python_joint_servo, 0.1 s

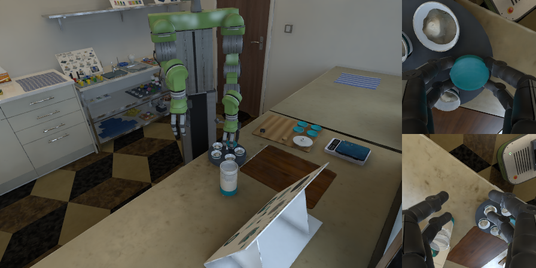R joints 2 15 91 13 106 164 -53, 560 -216 235, -1 0 -100, -92 40 1, 57, tips 18 -37 146, 18 36 147, -18 36 147, -18 -36 147. L joints -21 -8 57 64 121 146 101, 477 48 42, 1 0 -100, -76 65 -1, 39, tips 20 28 145, 18 -27 145, -18 -28 145, -18 29 146. Torso joints 754. Base. Camera 1434 -332 759, -82 19 -54, 25 97 -5
right.servo_j([0.039, 0.254, 1.583, 0.219, 1.846, 2.866, -0.925])
right.gripper.move(0.057)
right.move_thumb(0.018, -0.037, 0.146)
right.move_index(0.018, 0.036, 0.147)
right.move_middle(-0.018, 0.036, 0.147)
right.move_ring(-0.018, -0.036, 0.147)
left.servo_j([-0.363, -0.144, 0.994, 1.113, 2.107, 2.555, 1.771])
left.gripper.move(0.039)
left.move_thumb(0.020, 0.028, 0.145)
left.move_index(0.018, -0.027, 0.145)
left.move_middle(-0.018, -0.028, 0.145)
left.move_ring(-0.018, 0.029, 0.146)
torso.move(0.754)
base.move(0.000, 0.000, 0.000)

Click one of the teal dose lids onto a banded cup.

right.servo_j([0.039, 0.249, 1.596, 0.212, 1.843, 2.869, -0.928])
right.move_middle(-0.018, 0.037, 0.147)
left.servo_j([-0.364, -0.165, 1.052, 1.095, 2.066, 2.606, 1.728])
left.gripper.move(0.024)
left.move_thumb(0.018, 0.002, 0.136)
left.move_index(0.018, 0.008, 0.131)
left.move_middle(-0.018, 0.009, 0.130)
left.move_ring(-0.017, -0.010, 0.129)
